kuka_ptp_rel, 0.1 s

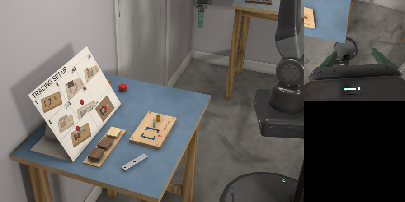R joints 25 20 80 0 80 -25, 436 -244 336, 0 0 -100, 0 -100 0, 110. Torso joints 486. Base. Camera 512 1485 1030, 7 -83 -55, -100 -8 0

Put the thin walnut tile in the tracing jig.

PTP_REL {A1 -0.06, A2 -0.01, A3 0.01, A4 -0.02, A5 0.00, A6 0.06}
SET_base({forward 0.6, left -31.8, turn_left 3.05})
